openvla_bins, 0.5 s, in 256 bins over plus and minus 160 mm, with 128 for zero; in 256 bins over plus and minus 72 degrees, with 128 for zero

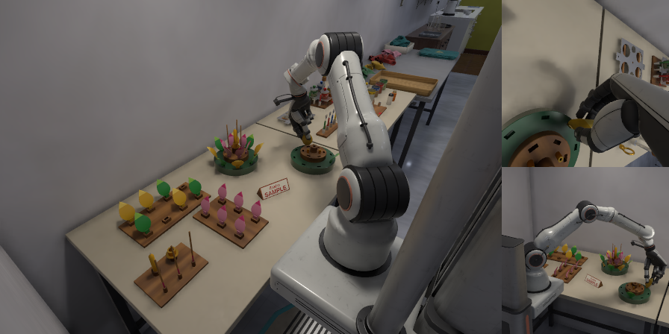R 254 -143 1288, 44 87 20, -16 -14 98, 15, tips 21 48 176, 34 84 177, 9 85 178, -14 57 93, -30 56 84. Base. Camera 698, -1 -82 -57

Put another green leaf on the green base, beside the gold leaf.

127 128 127 128 128 128 28 128 128 128 128 128 128 128 128 128 128 128 128 128 128 128 128 128 128
